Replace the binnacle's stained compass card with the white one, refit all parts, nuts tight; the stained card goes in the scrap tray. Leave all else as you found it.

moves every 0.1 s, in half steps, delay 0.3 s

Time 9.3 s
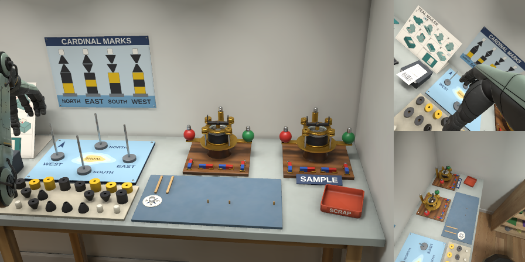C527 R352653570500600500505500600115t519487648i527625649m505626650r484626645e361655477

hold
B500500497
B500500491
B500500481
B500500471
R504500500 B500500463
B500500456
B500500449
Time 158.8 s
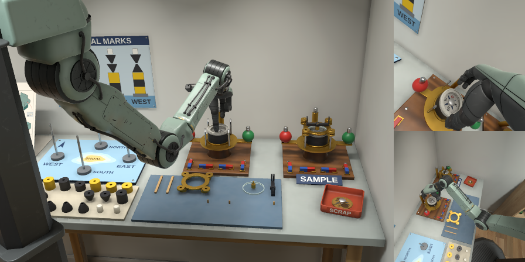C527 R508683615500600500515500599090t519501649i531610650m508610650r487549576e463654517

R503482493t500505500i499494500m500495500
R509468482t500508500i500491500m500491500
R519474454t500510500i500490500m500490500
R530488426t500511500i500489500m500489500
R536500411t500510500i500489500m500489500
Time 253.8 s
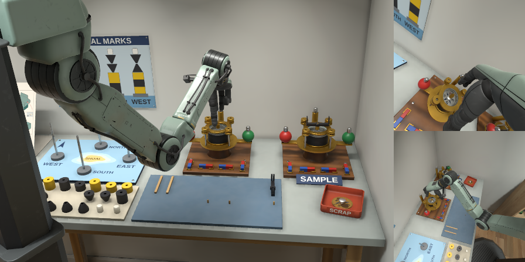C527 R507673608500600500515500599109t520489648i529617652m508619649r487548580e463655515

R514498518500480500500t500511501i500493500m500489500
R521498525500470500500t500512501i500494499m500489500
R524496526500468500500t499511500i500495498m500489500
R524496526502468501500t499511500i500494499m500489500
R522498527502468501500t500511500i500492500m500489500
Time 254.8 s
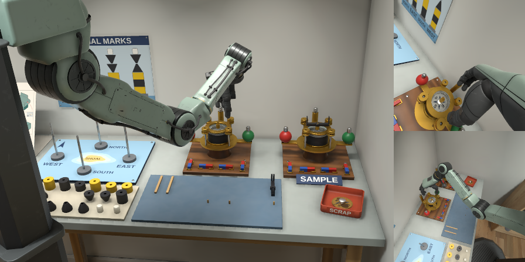C527 R514672617500600499476501597070t519512649i530605650m508599650r487548580e476640525

R511514515500482500500t500509500i500490500m500495500
R507520509500488500500t500504500m500499500
R503522503t501510498i500494499m500493498r500500498
R502522501t500499500i500499500m500499500r500500499
R500522500t500502500i500497500m500499500r499500500
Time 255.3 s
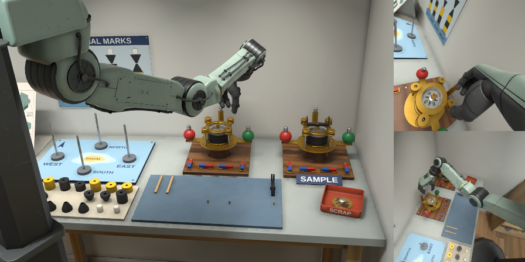C527 R520675623500600499452500588037t519528649i530586650m508582650r487548580e485620533

R500520500t501514496i499492498m500494498r500500499
R500522500t500499500i500499500m500501500r500500501
R500522500t500503500i500499500m500499500
R500522500t499493502i501503501m500504501
R500518500m500502501
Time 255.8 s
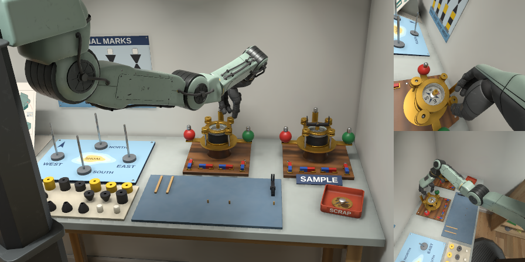C527 R520681624500600499451500587020t520538647i530578649m508577648r486548579e485619534

hold
R500502500
hold
hold
Rt500503500i500498500m500497500
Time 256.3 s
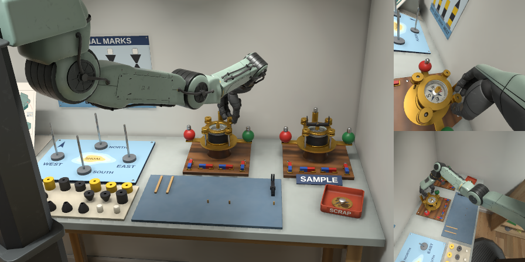C527 R520685624500600500451500587030t519532648i531581650m508580650r487548580e485619534

Rt500505500i500496500m500495500
Ri500496500m500495500
Rt500504500i500496500m500495500
Rt500499500i500496500m500495500
Rt500498500i500496500m500495500
Rt500501500i500501500m500499500
Rt501509498i499498499m500497498r500500499
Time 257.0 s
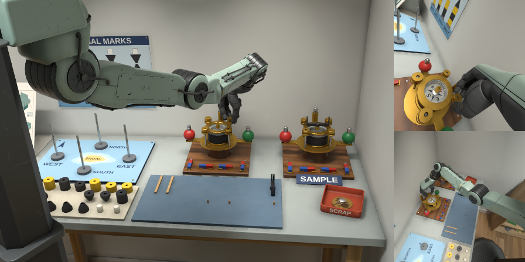C527 R520685624500600500451500587021t519536649i531577650m508575650r487548580e485619534

Rt502517496i499494498m499493496r500500496
Rt502521493i499491497m499490495
R500500500500506500500t502519494r500500496
R499498502500520500500t502519494i498491497m500490496r500500497
R499498502500530500500r500500497
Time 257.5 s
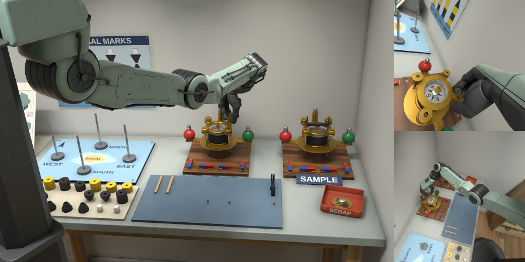C527 R520685624500600500451500587017t519537648i531574649m508573650r487549577e485619534

R500498500502532501500r500500497
R498498499503532499500r500501497
R497498501501536498500
R499498502500548500500t505519495r500501497
R499498502500560500500
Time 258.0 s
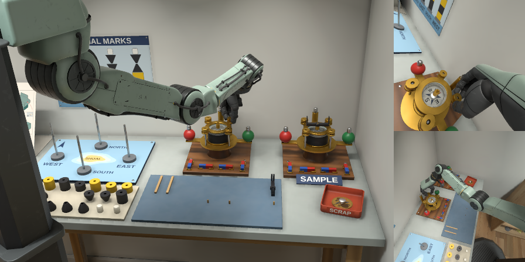C527 R520685623499600500472500596016t518538648i530574649m508573650r487549572e479633528

R497498501500564500500
R497498501500566500500t506519494r500501498
R497500501498566499500
R497500503498566499500t510518494r500502499
R497500503500566500500
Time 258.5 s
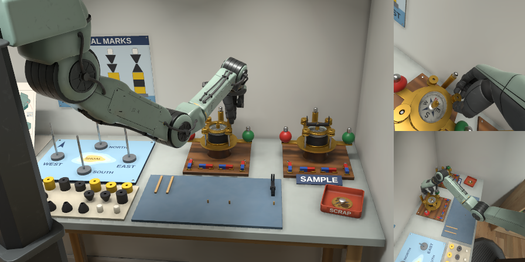C527 R520685623499600500517500599015t516538648i530574649m508572649r487550569e471644524

R497500503501566498500
R496500505499568497500
R496500505498570499500
R498500506498570499500t510519494i499490497m499493497
R498500506498570499500
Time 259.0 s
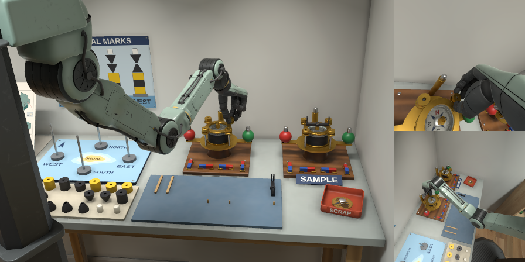C527 R520685623499600501576500564014t516539648i530574649m508570649r487552567e460647527

R498500506499568497500
R500498506499546497500
R500498506498518499500t512519495
hold
hold
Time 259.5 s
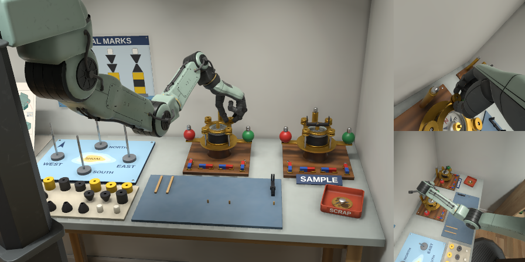C527 R520685623500600501600500506014t515539648i531573649m508570649r487552567e457637538

Rt510517495i498492497m500495498
Rt504507498i499496499m500498499
Rt499500500i500499500m500501500
R500498506500496500500t500499500i500501500
R500498506500472500500m500501500
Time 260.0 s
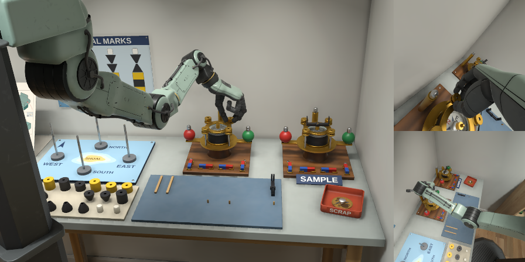C527 R520685623500600500600500502014t516538648i531574649m508570649r487552567e457636539

R499502504500444500500t501500500i500501500m500501500
R499502502500432500500t501499500i500503500m500502500
R500502500500432500500t502496499i500506500m500506499r500499502
R501502498500432500500t503495499i500505500m501508499r500497507
R501502498500434500500t503496500m501507500r500497508
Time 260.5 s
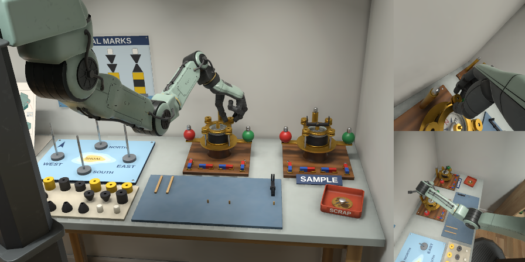C527 R520685624500600500597500523019t515535648i531575649m507573650r487552567e457641534

R501502498501434503500t502499501m500503501r500498508
R501500498501434503500m500500501r500499505
R503500499502436501500r500500503
R503500499500454500500r500500502
R503502499499480502500
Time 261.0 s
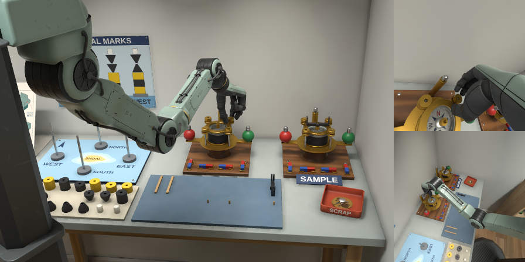C527 R520685624500600500558500581031t519531648i531580650m508582650r487548577e464648524

hold
hold
hold
Rt501500500
R498502499
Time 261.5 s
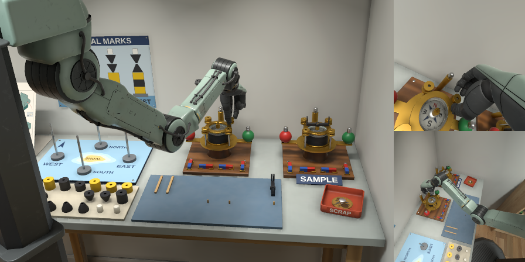C527 R520685624500600500534500594030t519531649i531580650m508581650r487548579e467646524

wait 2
Ri499501500
Rt500503500i499497500m500496500
Rt500504500m500495500
Rt500505500i500496500m500495500
R500502500t500505500i500496500m500495500
Rt500504500m500495500
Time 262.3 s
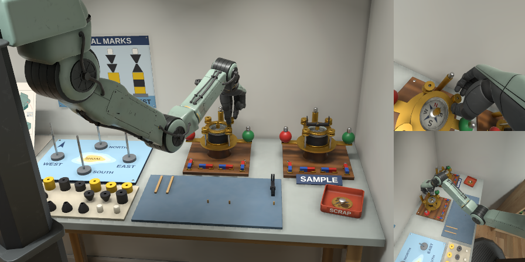C527 R520685624500600500534500594029t519532649i530580650m508580650r487548579e467646524

Rt501500500i500496500m500499500
Ri500496500
Rt500502499i500501500m500498499
Rt501510498i500498499m500494498r500500499
Rt502518495i499495498m499491497r500500496
Rt502522493i499491497m499489495
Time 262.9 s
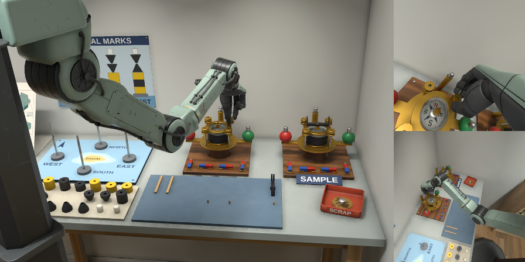C527 R520685624500600500534500594020t519535649i531574650m508574650r487548579e467646524

Rt502520494r500500496
R500502500500516500500m500490496r500500497
R500502500500544500500r500500497
R499502502500560500500t502519494r500501497
R499502502501566498500r500501497
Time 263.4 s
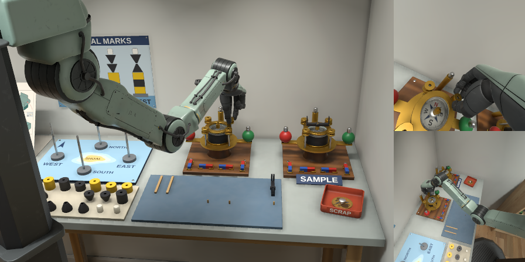C527 R520685623500600500539500592015t519538648i531573649m508572649r487548574e467647524

R502500501501566498500
R502500501500568500500t506519494r500501497
R502502501498570499500
R502500501498570499500
R502500501498570499500r500502499
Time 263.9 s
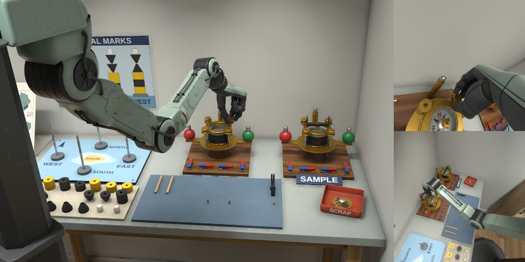C527 R519685623499600501584501554015t516539648i531572649m508573650r487550570e459647528

R502500501499560497500
R500500500499532497500
hold
Rt507519494
hold
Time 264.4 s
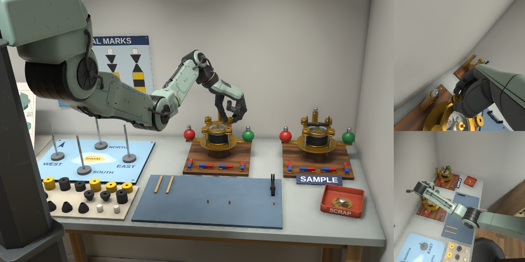C527 R519685624500600500600500503015t517539648i531572649m508573650r487552568e457636539

Rt504512497i499495499m500493497
R502500501t500502500i500499500m500499500
R502498501t499500500i500501500m500501500
Rt500499500
Ri500501500m500501500
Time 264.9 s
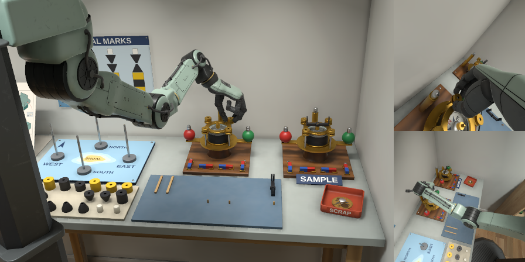C527 R519685624500600500600500503016t517538648i532573649m508573650r487552568e457636539

R500494500t500500499i500501500m500501500
R500486500t500497500i500504500m500505500
R500470500t501495500i500506500m500506500r500498505
R499464497500492500500t502496500i499505500r500497508
R492470493500472500500t502498500r500497508
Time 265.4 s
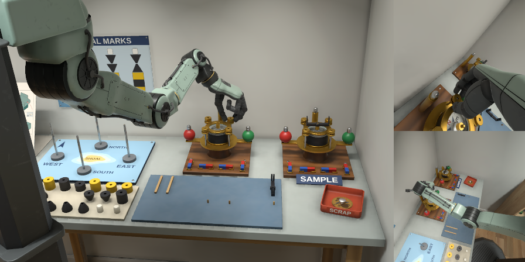C527 R520684624500600500600500502021t517535648i532575649m508576650r487552568e457635539

R486480491500456500500r500499506
R485486488500446500500r500500504
R482492487499436502500
R480500484499428502500
R480502484502426501500m500500499
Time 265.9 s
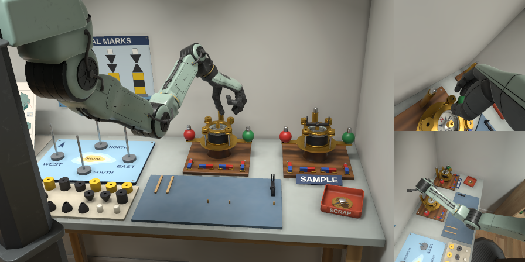C527 R517676622501600500595500532030t519531648i531580649m508581650r487549578e457644532

R480502484502426501500
R480500484499426502500
R480500486499424502500
R480502486501424503500
R478502483501426503500
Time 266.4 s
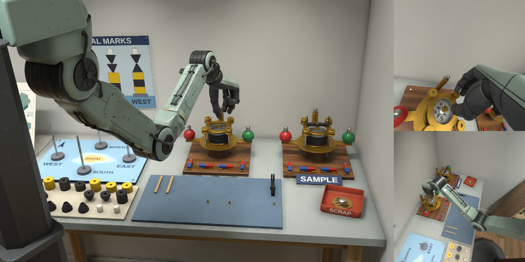C527 R512676618501600500557500582030t519531648i531580649m508581650r487549579e459652522

R478502483499424502500
R478500483499420502500
R478500483499420504500
R478502483499418504500
R477502483499416502500
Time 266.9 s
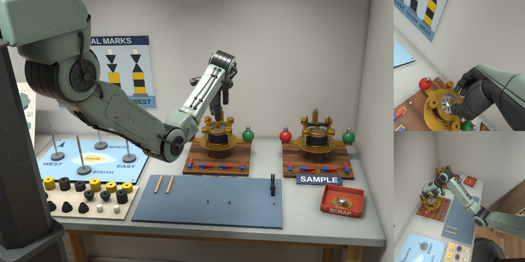C527 R506676614501600500488500599030t519531648i531580649m508581649r487549579e466651519

R477500483499416502500
R477500483497418501500
R477502483497422501500
R478506485497430501500
R483514489497444501500
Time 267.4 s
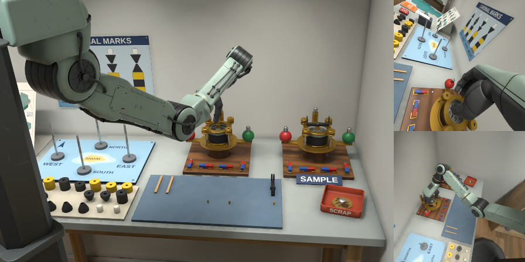C527 R499677608501600501416500554030t519531648i531580649m508581649r487549579e476635528

R491526495497470501500
R497534497497490501500
R499532497
R500522500
R500510500
